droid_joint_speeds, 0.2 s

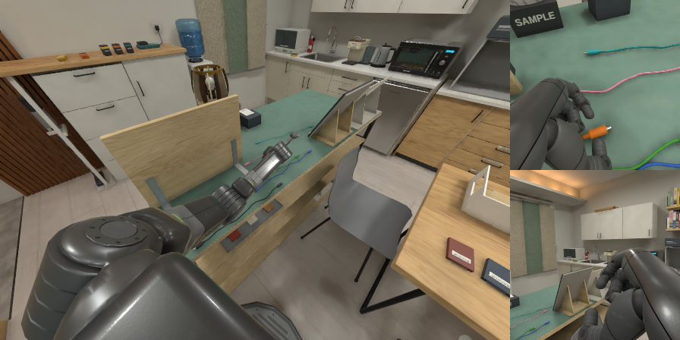R joints 23 46 37 117 98 -75 22, 385 -333 452, 38 79 -49, 79 1 62, 15, tips 17 25 107, 17 68 108, 6 43 75, -10 40 66, -22 39 60. L joints 46 13 -16 53 -16 -66 98, 688 344 32, 48 -12 -87, -23 -97 0, 16, tips 17 -25 107, 17 -68 108, 6 -44 74, -10 -40 66, -21 -39 59. Torso joints 373. Base. Head 35 44. Camera 61 46 609, 59 41 -69, 57 -82 0

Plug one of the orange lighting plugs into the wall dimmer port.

[0.00, 0.00, 0.00, 0.00, 0.00, 0.00, 0.00, 0.84, 0.000, 0.000, 0.000, 0.000, 0.000, 0.000, 0.000, 0.000, 0.000, 0.000, 0.000, 0.000, 0.000, 0.000, 0.000, -0.01, 0.01, 0.00, -0.02, 0.00, 0.02, 0.00, 0.84, 0.000, 0.000, 0.000, 0.000, 0.000, 0.000, 0.000, 0.000, 0.000, 0.000, 0.000, 0.000, 0.000, 0.000, 0.000, 0.000, 0.000, 0.000, 0.00, 0.00, 0.00]
